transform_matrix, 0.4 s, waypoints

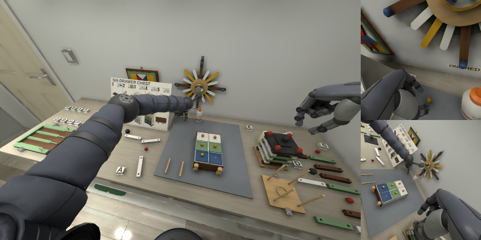R 420 -249 366, 0 0 -100, 82 57 0, 7, tips 15 31 124, 15 62 125, 6 44 75, -10 40 66, -21 39 60. L 756 134 54, 19 -18 -97, -69 -72 0, 15, tips 15 -26 125, 15 -68 125, 6 -43 74, -10 -40 66, -21 -40 59. Base. Head 13 42. Camera 132 19 580, 73 17 -66, 22 -98 0
right matrix: -0.571 0.821 0.001 0.420 0.821 0.571 0.002 -0.249 0.001 0.002 -1.000 0.366; gripper: 0.007; thumb: 0.015 0.031 0.124; index: 0.015 0.062 0.125; middle: 0.006 0.044 0.075; ring: -0.010 0.040 0.066; little: -0.021 0.039 0.060
left matrix: 0.700 -0.690 0.187 0.756 -0.667 -0.724 -0.177 0.134 0.257 -0.001 -0.966 0.054; gripper: 0.015; thumb: 0.015 -0.026 0.125; index: 0.015 -0.068 0.125; middle: 0.006 -0.043 0.074; ring: -0.010 -0.040 0.066; little: -0.021 -0.040 0.059
base: 0.000 0.000 0.000
head: 0.223 0.726

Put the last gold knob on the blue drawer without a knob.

right matrix: -0.569 0.822 -0.003 0.420 0.822 0.569 0.000 -0.249 0.002 -0.002 -1.000 0.366; index: 0.015 0.062 0.126; little: -0.021 0.039 0.059
left matrix: 0.700 -0.690 0.184 0.762 -0.667 -0.724 -0.178 0.129 0.257 0.002 -0.967 0.024
